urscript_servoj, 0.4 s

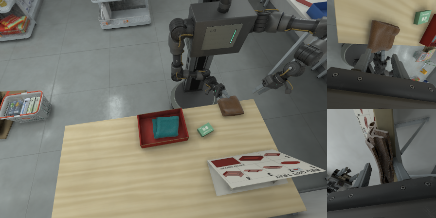R joints 3 3 -82 96 64 4 -94, 399 71 6, 94 31 15, 15 0 -99, 52. L joints 115 46 -113 122 -49 18 -7, 463 179 183, 2 -47 -88, 3 -88 47, 50. Torso joints 681. Base. Camera 921 -436 995, -45 3 -89, 12 99 -2
servoj([0.0607, 0.0517, -1.4355, 1.6674, 1.1168, 0.0651, -1.6347]) # right
rq_move(135) # right
servoj([2.0087, 0.8055, -1.9642, 2.1232, -0.8569, 0.3114, -0.1247]) # left
rq_move(140) # left
set_torso([0.681])
set_base([0.000, 0.000, 0.0000])

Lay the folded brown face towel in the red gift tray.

servoj([0.0602, 0.0523, -1.4358, 1.6695, 1.1170, 0.0647, -1.6363]) # right
rq_move(159) # right
set_base([0.000, 0.000, -0.0003])
